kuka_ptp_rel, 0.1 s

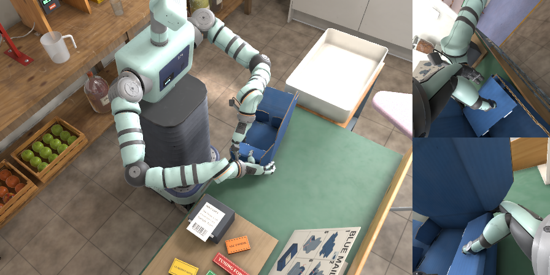R joints 59 54 -47 91 106 -39 63, 597 -88 62, -16 88 -44, 98 8 -20, 79, tips 13 -7 103, 17 80 106, 4 90 105. L joints 80 19 -45 88 92 -91 17, 511 -108 92, 14 3 -99, -16 99 1, 53, tips 13 -7 105, 18 -72 106, 4 -72 105. Torso joints 189. Base. Camera 884 -719 1175, -38 43 -82, 80 59 -6

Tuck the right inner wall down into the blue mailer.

R: GRIP(76.9)
L: PTP_REL {A1 -1.26, A2 -0.26, A3 -0.43, A4 -0.21, A5 -1.33, A6 1.09, A7 -1.02}
L: GRIP(53.0)
